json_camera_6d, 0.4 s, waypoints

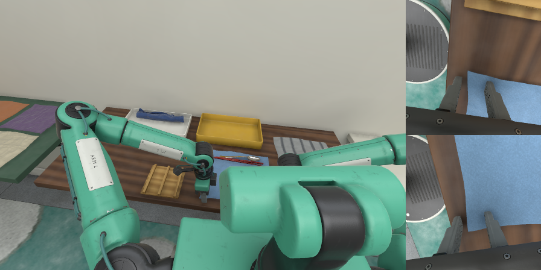R 248 262 788, -12 77 63, 15 -62 77, 35. L 8 231 813, 5 79 61, 15 -61 78, 36. Base. Camera 698, 4 -78 -62
{"right": {"position": [0.248, 0.262, 0.788], "rotation": [-0.981, -0.188, 0.041, 0.150, -0.616, 0.774], "gripper": 0.035}, "left": {"position": [0.008, 0.231, 0.813], "rotation": [-0.987, -0.058, 0.150, 0.154, -0.608, 0.779], "gripper": 0.036}, "base": [0.000, 0.000, 0.000]}

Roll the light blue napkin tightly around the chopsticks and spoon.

{"right": {"position": [0.248, 0.263, 0.791], "rotation": [-0.982, -0.182, 0.047, 0.150, -0.607, 0.780], "gripper": 0.031}, "left": {"position": [0.008, 0.234, 0.816], "rotation": [-0.987, -0.061, 0.147, 0.154, -0.601, 0.784], "gripper": 0.031}, "base": [0.000, 0.000, 0.000]}
